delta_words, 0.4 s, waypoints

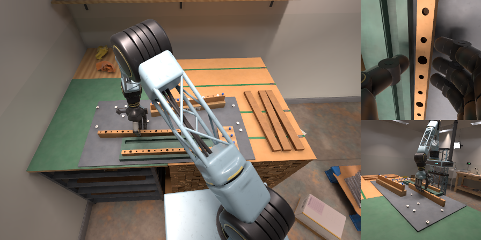R -244 863 582, 0 98 -22, -2 22 98, 33, tips 0 -29 176, 30 27 178, 0 27 178, -30 27 178. Camera 939, 0 80 60, 100 0 0

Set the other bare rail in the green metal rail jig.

R down 16 tipaway 0 open 1t500500500i500500500m500499500r500500500
